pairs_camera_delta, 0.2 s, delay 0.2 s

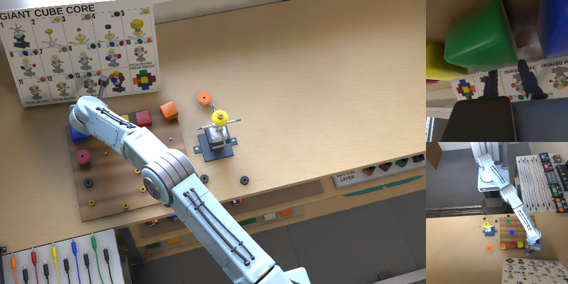R -329 -92 1444, -4 -12 99, -100 -1 -5, 33. Base. Camera 1336, 6 -40 -92

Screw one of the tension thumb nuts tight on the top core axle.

position x=-3 y=+5 z=+12 grip=-22 | base forward=+0 left=+0 turn_left=+0.0
